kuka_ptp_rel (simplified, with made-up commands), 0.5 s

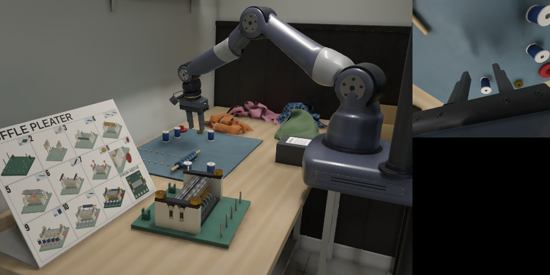R joints 14 70 48 -12 63 -86, 648 -191 85, -5 -18 -98, 97 -23 -1, 43. Torso joints 578. Base. Camera 5 1119 510, 40 -87 -31, -91 -42 2

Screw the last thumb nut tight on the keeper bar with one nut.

PTP_REL {A1 8.85, A2 9.78, A3 -17.83, A4 2.62, A5 -1.96, A6 -47.39}
